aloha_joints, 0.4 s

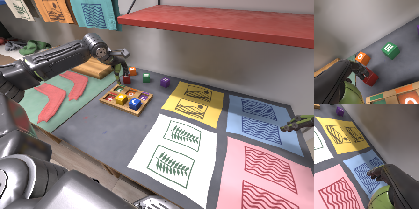R joints 101 77 -76 131 -91 75 -148, 382 -241 130, -1 0 -100, 91 42 -1, 96, tips 15 -12 123, 21 106 124, 4 106 125, -13 107 122, -28 104 102. L joints 98 75 -90 97 70 -67 39, 523 435 69, 0 0 -100, -97 -22 0, 65, tips 15 -7 124, 24 -87 126, 6 -87 125, -10 -40 66, -22 -39 59. Torso joints 278. Base. Head 25 45. Camera 94 35 429, 64 30 -71, 42 -91 0
[1.707, 1.307, -1.578, 1.701, 1.228, -1.167, 0.681, 0.68, 0.015, -0.007, 0.124, 0.024, -0.087, 0.126, 0.006, -0.087, 0.125, -0.010, -0.040, 0.066, -0.022, -0.039, 0.059, 1.765, 1.344, -1.334, 2.294, -1.583, 1.307, -2.579, 1.00, 0.015, -0.012, 0.123, 0.021, 0.106, 0.124, 0.004, 0.106, 0.125, -0.013, 0.107, 0.122, -0.028, 0.104, 0.102, 0.278, 0.000, 0.000, 0.000, 0.437, 0.786]

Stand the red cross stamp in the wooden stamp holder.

[1.686, 1.174, -1.583, 1.556, 1.116, -1.238, 0.901, 0.71, 0.015, -0.005, 0.124, 0.024, -0.089, 0.126, 0.006, -0.089, 0.125, -0.010, -0.040, 0.066, -0.021, -0.039, 0.059, 1.765, 1.344, -1.334, 2.293, -1.583, 1.307, -2.579, 1.00, 0.015, -0.012, 0.123, 0.021, 0.106, 0.124, 0.004, 0.106, 0.125, -0.013, 0.107, 0.122, -0.028, 0.104, 0.102, 0.278, 0.000, 0.000, 0.000, 0.437, 0.787]
